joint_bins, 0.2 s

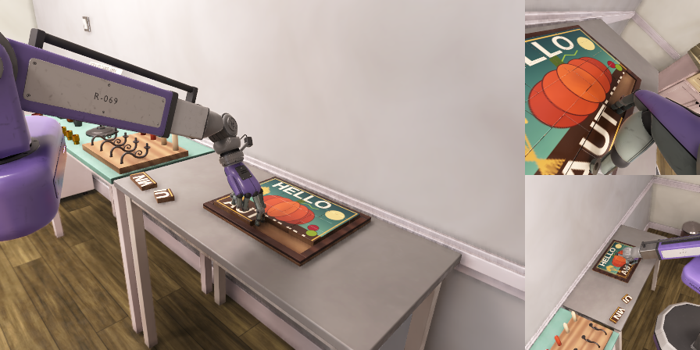R joints -31 68 91 -29 -75 110, 549 207 763, -3 15 -99, 35 -92 -15, 91, tips 15 -6 122, 24 99 120, 7 101 123, -9 31 78, -18 32 70. Torso joints 692. Base. Camera 230 -632 1258, 36 84 -40, 92 -39 2

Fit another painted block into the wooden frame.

128 132 125 128 125 126 249 128 128 128 128 128 128 128 128 128 128 128 128 128 128 128 128 128 128 128
